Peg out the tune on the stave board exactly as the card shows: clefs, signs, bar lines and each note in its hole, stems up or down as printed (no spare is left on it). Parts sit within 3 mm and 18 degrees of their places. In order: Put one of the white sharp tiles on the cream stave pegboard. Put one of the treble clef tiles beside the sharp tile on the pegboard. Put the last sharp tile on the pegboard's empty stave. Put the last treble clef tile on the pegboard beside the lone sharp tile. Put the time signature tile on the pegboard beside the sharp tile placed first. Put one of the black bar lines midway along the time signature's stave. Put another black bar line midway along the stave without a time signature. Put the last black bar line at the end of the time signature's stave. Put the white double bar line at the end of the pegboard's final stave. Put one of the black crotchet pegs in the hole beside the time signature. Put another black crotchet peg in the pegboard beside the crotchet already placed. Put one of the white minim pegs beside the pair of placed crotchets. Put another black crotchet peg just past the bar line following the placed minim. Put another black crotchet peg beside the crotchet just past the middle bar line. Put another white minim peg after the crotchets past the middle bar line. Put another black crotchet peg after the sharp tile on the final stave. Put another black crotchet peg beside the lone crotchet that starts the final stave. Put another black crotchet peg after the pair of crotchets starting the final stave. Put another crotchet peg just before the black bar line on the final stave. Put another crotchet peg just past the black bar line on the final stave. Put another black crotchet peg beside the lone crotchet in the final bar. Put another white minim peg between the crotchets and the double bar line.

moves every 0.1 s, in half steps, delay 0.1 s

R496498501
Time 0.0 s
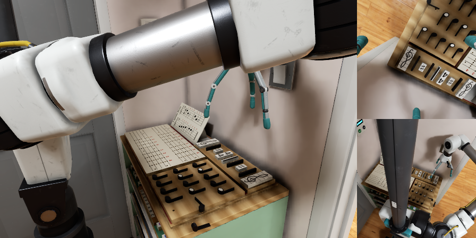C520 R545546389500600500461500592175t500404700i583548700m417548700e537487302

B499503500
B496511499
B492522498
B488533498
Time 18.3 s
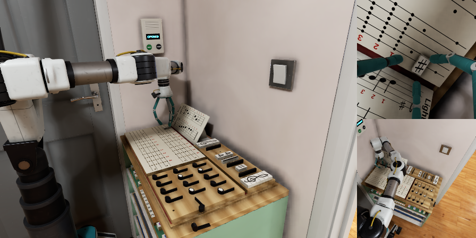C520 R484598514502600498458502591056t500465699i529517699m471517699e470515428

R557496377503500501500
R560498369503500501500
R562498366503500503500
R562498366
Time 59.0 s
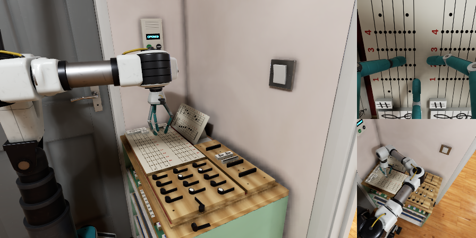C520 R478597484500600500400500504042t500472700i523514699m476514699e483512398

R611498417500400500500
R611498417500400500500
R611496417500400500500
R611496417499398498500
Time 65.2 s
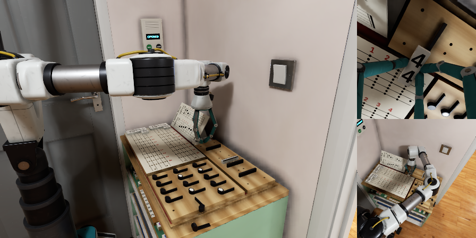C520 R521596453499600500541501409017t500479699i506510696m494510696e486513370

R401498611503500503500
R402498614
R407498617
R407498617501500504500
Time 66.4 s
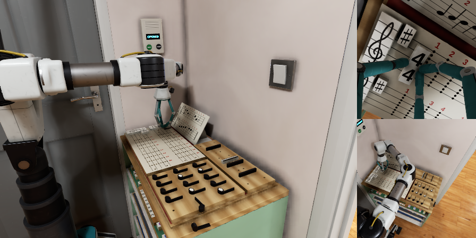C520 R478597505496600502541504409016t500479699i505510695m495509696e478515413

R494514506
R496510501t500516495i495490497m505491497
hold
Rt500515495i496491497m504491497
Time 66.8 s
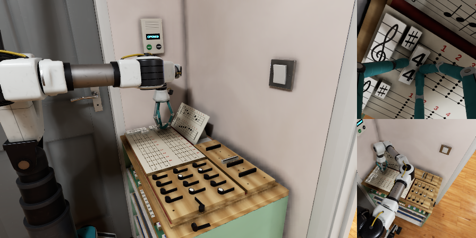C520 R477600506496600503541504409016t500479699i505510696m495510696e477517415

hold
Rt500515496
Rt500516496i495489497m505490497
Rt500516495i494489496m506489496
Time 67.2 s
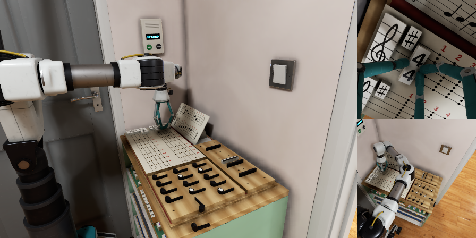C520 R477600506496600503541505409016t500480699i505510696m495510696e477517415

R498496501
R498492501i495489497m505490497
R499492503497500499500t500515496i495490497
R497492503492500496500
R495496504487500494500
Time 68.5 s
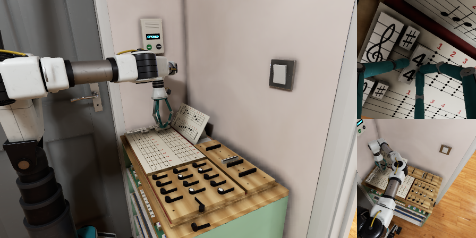C520 R477599506504599488541487410016t500480699i505510696m494510696e471514426

hold
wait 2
R497500499
Rt500512497i499492498m502492498
hold
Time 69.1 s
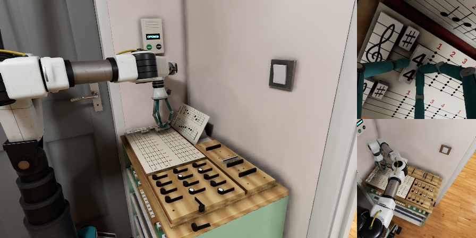C520 R477599506504599488541487410016t500480699i505510696m495510696e471514426

hold
R497500503498500501500
R497500503496502501500
R497504503496502499500m501492498
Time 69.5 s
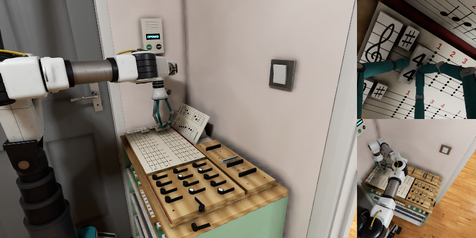C520 R477599506504599487541487410016t500480699i505510696m495510696e471514427

R496506501
R496510501
R498512501
R498514501m502492498
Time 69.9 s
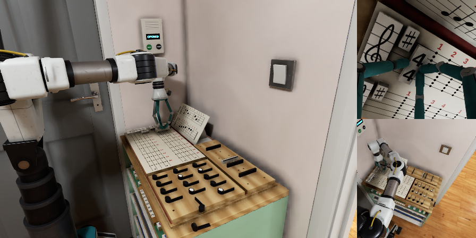C520 R477600506504599486540485410016t500480699i505510696m494510696e470515428

R498512501t500513497i498491498
R498508501
hold
Rt500512496i499492498
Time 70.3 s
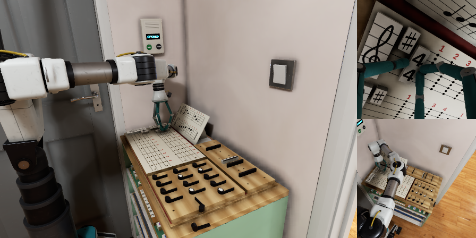C520 R477603506504599486540485410016t500480699i505510696m494510696e469516428

Rt500511497i500492499m500493499
Ri501493499m499493499
Ri500492499m500493499
Rt500510497i501495499m499495499
Rt500503499i508499501m493498501
Rt500496500i515503503m485503503
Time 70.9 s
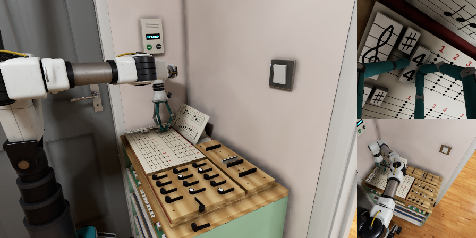C520 R477603506504599486540485410017t500480699i505511696m494511696e469516429

Rt500493501i517504504m484504504
Rt500493501i516503503m485503503
Ri508501501m493501501
Rt500499500i502500500m498500500
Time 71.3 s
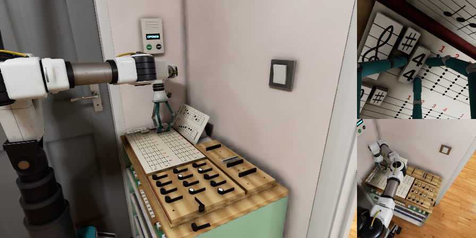C520 R477603506504599486540485410040t500473700i522514700m478514700e469516428

hold
Ri498500500
R498494501
R497488499
R496482501
R497478499500502500500
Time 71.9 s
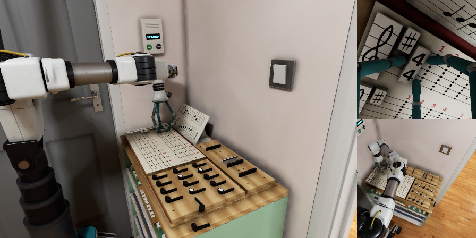C520 R477602506504599486540485410043t500472700i524514700m476514700e469516428

R499476496500504500500
R507478485501518497500t500506500i495497500m506497500
R519482468502538495500t500511500i491494500m510494500
R534486446504568492500t500504499i494497498m506496498
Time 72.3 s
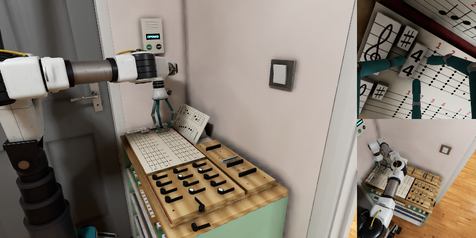C520 R478599505503599486537486408041t500473700i523513700m477514700e470514427

R550492423507596489500t500501500i499499500m502499500
R560496405508616487500t500501500i499500500m501500500
R565498395510630486500t500508498i492495498m509495498
R568498390508636487500t500501500i499499500m502499500
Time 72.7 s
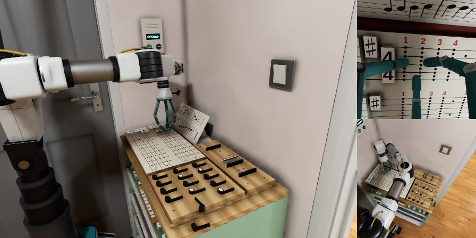C520 R485598494503599488489488401028t500479699i517510699m483510700e477512414

R568498390509638489500t500501500i498499500m502499499
R568498392509638489500t500506499i493496498m507496498
R568498392507638491500t500501500i499500500m501499500
R571496395508640493500t500506499i492496498m507496498e514494394
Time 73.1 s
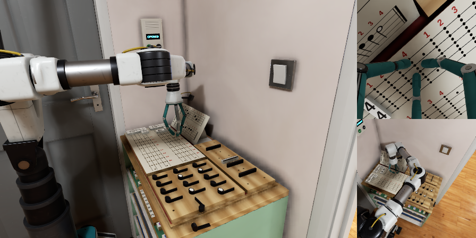C520 R498598476502600492420497439016t500484699i512507698m488507698e484511394

R577496399506640494500t500496501i505503502m494503502
R589498414507640495500
R602498435507638495500t500496501i506503502
R611502461505634496500t500499501
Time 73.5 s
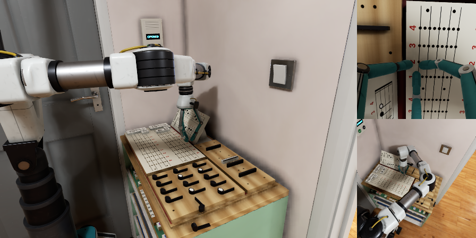C520 R511597458501600496401501517016t500485699i512507699m488507699e486511377

R610504487506626498500
R594506503504606499500
R568508508504578499500
R542506506501550497500
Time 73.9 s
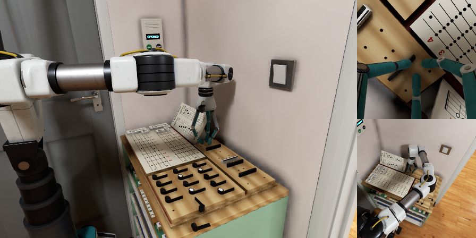C520 R530599454499600499439500580020t500483700i514508699m486508699e486513378

R521504505501526497500
hold
hold
hold
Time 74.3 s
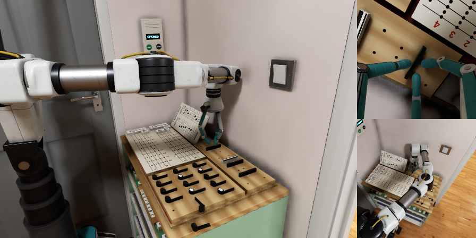C520 R536600455500600500459500591020t500484700i514508699m486508699e486515382

R496498501500500500500
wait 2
R496504501
R496512499
R496522499
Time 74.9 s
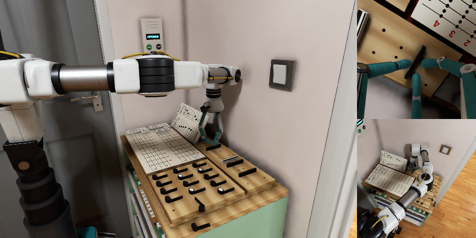C520 R536600455500600500459500591020t500484700i514508699m486508699e486515382

R496526501
R496522501
R496514501
hold
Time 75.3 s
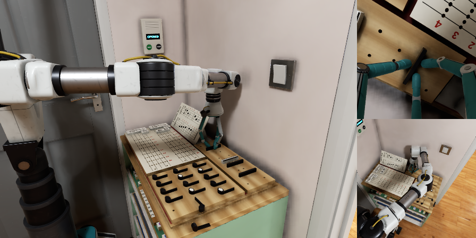C520 R535605455500600500459500591020t500484700i514508699m486508699e486517382

hold
R498498501
Rt500505500i496498500m504498500
hold
Rt500505500i496498500m504498500
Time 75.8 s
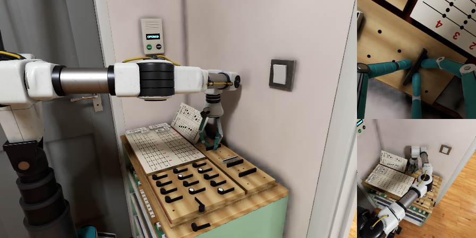C520 R536605455500600500459500591016t500485700i512507699m488507699e485517382

Rt500505500i496497500m504498500
Rt500506500i496497500m504498500
Rt500501499i496497500m504497500
Ri495497500m499500500
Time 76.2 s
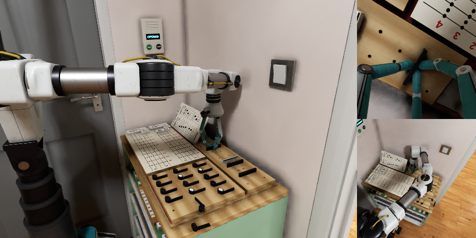C520 R536605455500600500459500591008t500488701i508505700m492506700e485517382

Rt500508497i494496497m505496497
Rt500515496i487492494m513492494
Rt500521493i480487489m521487490
R496496501t500521492
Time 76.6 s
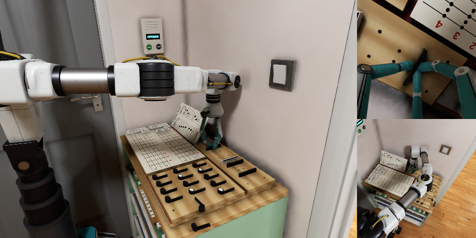C520 R536605455500600500459500591003t500489700i505505699m495505698e485517382

R496490501i481486490m518487491
R496480501i482486490
R496466501i482485490
R497460503
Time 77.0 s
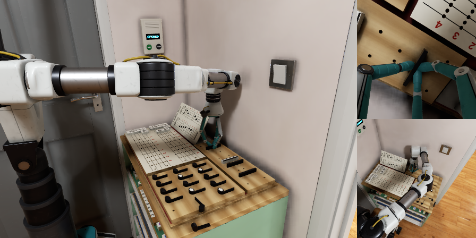C520 R536604455500600500459500591002t500490699i504504699m496504698e485517382

R497462503
R498472501
hold
R497490499
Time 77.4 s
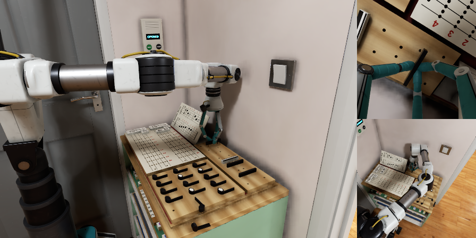C520 R536598455500600500459500591002t500490699i504504699m496505698e486514382

Ri483484490m517486491
hold
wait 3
R492496503
R484496503
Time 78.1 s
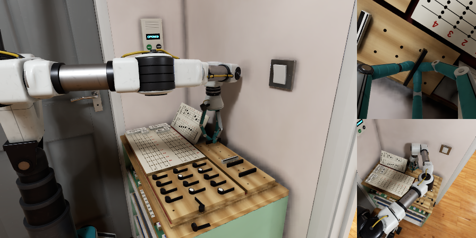C520 R536598455500600500459500591002t500490699i504504699m496504698e486514381

R464492506i484483490m516486491
R439490508
R410488516497502499500
R386488527
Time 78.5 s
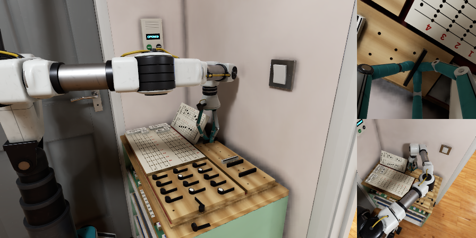C520 R531597456500600500459500591002t500490699i504504699m496504698e486513379

R374492540496502501500e499482503
R372494546e500486517
R377496555496500501500m515486492
R390502555
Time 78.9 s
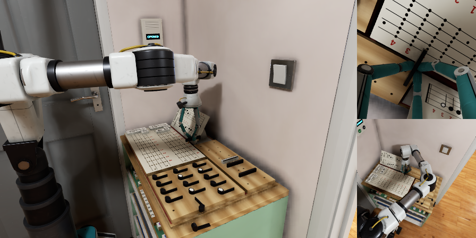C520 R511596461500600499460502592002t500490699i504504699m496504698e486509378

R411508548
R436512535
R460514520
R480514509
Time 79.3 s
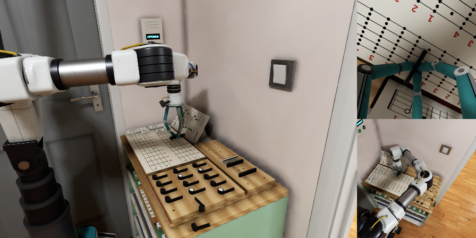C520 R495597469501600497460503591002t500490699i504504699m496504698e485509384

R491512503
R496508501t500521492i485482491m514486493
hold
R498500501
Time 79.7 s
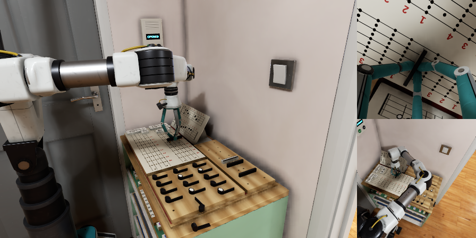C520 R493600470500600497460503592002t500490699i504504699m496504698e485511385

hold
hold
R497500503500502500500
R497502503500504500500
R497504503
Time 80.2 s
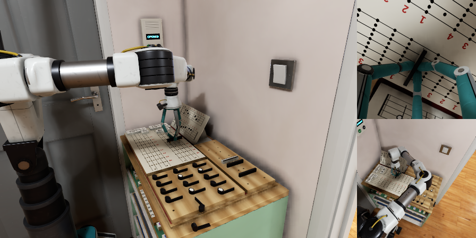C520 R493600471500600497460502592002t500490699i505504699m496504698e485511385

R497506503
R496510501
R496512501
R498514501
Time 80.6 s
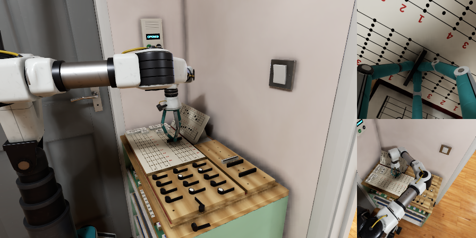C520 R493602471500600497461502592002t500490699i505504699m496504698e485512386

R498514501t500522491i486482491m513486493
hold
hold
hold
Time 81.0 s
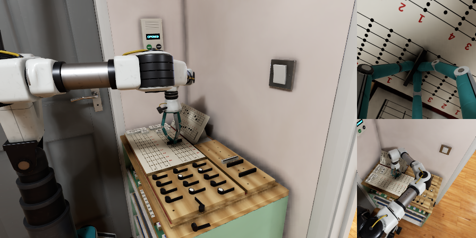C520 R493604471500600497461502592002t500490699i505504699m496504698e485513386

hold
Rt500511496i493491496m506493497
Rt500501500i500500501m500500501
Rt500499500i501500500m499500500
Rt500499500i501501500m499501500
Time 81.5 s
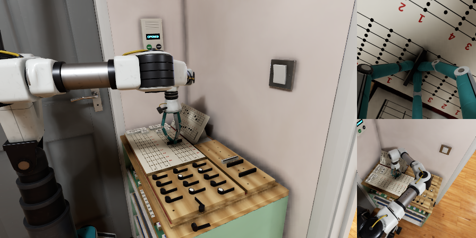C520 R493604471500600497461502592005t500489700i505505700m495505699e485513386

Rt500498499i502500499m498500499
Rt500498499i502501499m498501499
Rt500495500i507503500m493503500
hold
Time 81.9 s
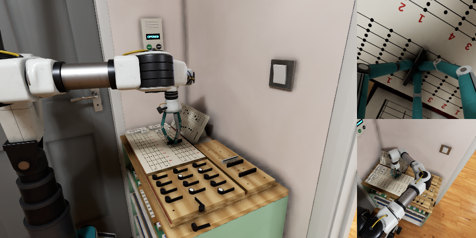C520 R493604471500600497461502592009t500486699i508506699m493506698e485513386

Rt500499500i505502501m495501501
Rt500501500m498500501
R498496501
R498492501m499500500
R498486501
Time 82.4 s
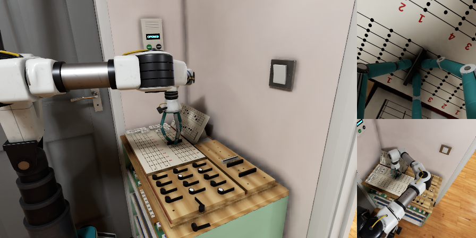C520 R493604471500600497461502592019t500484699i513508700m487508700e485513386

R498480501
R498474501
R501472497
R511474490i501500500
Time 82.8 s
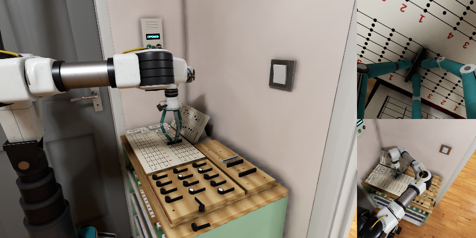C520 R493601471500600497461502592019t500484699i513508700m486508699e485512385

R526478476
R547484458
R569490438
R586496424
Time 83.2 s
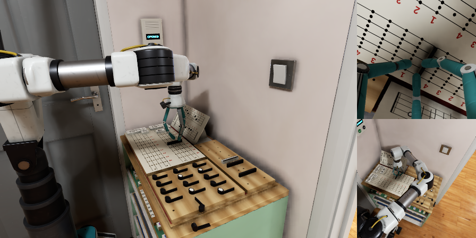C520 R499598466500600497461502592020t500484699i514508700m486508699e486510382

R594498417500498500500
R598498415502498499500
R598496415
R599496413
